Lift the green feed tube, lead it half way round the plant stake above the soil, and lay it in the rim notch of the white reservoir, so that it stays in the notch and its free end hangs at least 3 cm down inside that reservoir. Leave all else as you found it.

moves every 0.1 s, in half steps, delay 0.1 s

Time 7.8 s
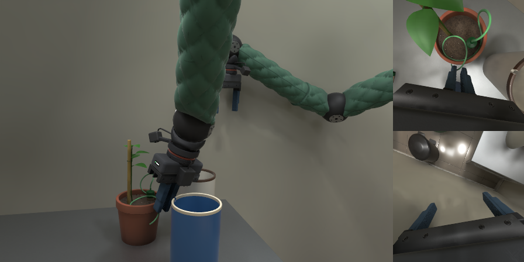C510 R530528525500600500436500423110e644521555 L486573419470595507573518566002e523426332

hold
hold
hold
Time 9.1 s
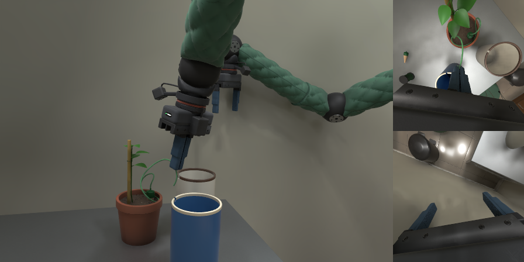C510 R530528525500600500436500423110e644521555 L495545414482598503567510574001e533413317

L518428478496486478500
L516442482496488482500
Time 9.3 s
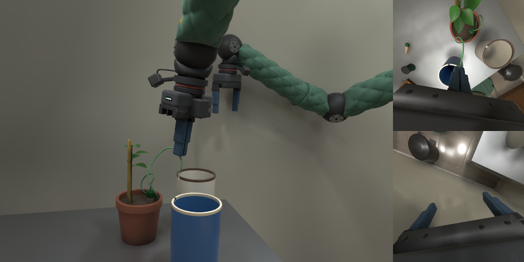C510 R530528525500600500436500423110e644521555 L496537411491600501563505577001e537411312

L512454486498490488500
L508466490498494492500
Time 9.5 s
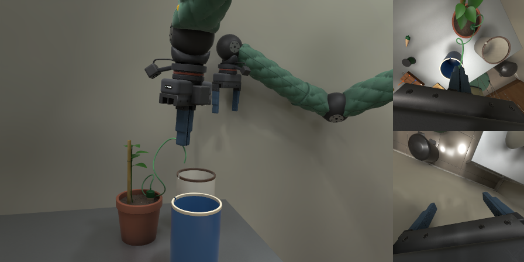C510 R530528525500600500436500423110e644521555 L498532410496600500560502580001e539411308

L506480492
L504490496
